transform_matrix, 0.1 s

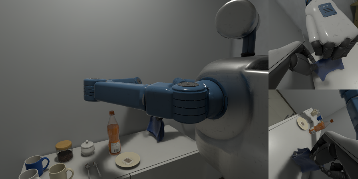R 631 20 177, 33 0 -94, 0 100 1, 0, tips 22 56 175, 23 78 177, 9 64 89, -15 61 80, -31 59 72. L 728 16 177, -7 0 -100, -1 100 0, 0, tips 22 -57 175, 23 -80 177, 9 -64 89, -14 -61 80, -31 -59 72. Camera -350 626 636, 90 -39 -21, -40 -91 -5
right matrix: -0.944 0.003 0.331 0.631 0.005 1.000 0.004 0.020 -0.331 0.006 -0.944 0.177; gripper: 0.000; thumb: 0.022 0.056 0.175; index: 0.023 0.078 0.177; middle: 0.009 0.064 0.089; ring: -0.015 0.061 0.080; little: -0.031 0.059 0.072
left matrix: -0.998 -0.007 -0.066 0.728 -0.007 1.000 -0.002 0.016 0.066 -0.002 -0.998 0.177; gripper: 0.000; thumb: 0.022 -0.057 0.175; index: 0.023 -0.080 0.177; middle: 0.009 -0.064 0.089; ring: -0.014 -0.061 0.080; little: -0.031 -0.059 0.072

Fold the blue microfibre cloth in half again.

right matrix: -0.944 0.004 0.331 0.631 0.006 1.000 0.005 0.020 -0.331 0.007 -0.944 0.177; thumb: 0.026 0.090 0.160; index: 0.030 0.045 0.161; ring: -0.015 0.061 0.079; little: -0.031 0.059 0.073
left matrix: -0.998 -0.006 -0.066 0.728 -0.006 1.000 -0.002 0.015 0.066 -0.001 -0.998 0.177; thumb: 0.026 -0.091 0.159; index: 0.029 -0.046 0.161; ring: -0.014 -0.061 0.079; little: -0.030 -0.059 0.073
